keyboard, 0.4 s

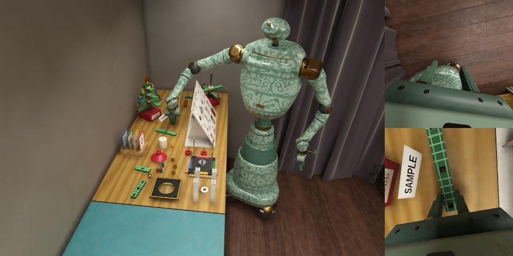R -145 1147 1784, 1 96 28, 100 0 -4, 28. L 803 1376 1522, 19 98 -6, -51 5 -86, 54. Base. Camera 1954, 0 56 83, 100 0 0

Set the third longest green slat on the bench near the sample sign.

R> f10 x28
